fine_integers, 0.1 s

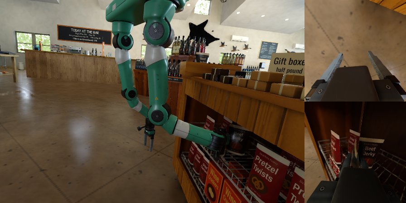R 394 -270 580, 87 45 -20, 46 -89 1, 24. L 229 200 302, 0 0 -100, 0 -100 0, 80. Base. Camera -336 -758 896, 50 84 -22, 87 -49 9
39368,-27033,58014,-21678,-5371,-17652,2436,22910,19951,30199,-31414,-2,1,8000,0,0,0

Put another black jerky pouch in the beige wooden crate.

39379,-27048,58031,-21675,-5367,-17653,2047,22935,19978,30213,-31415,-2,0,8000,-11,9,0
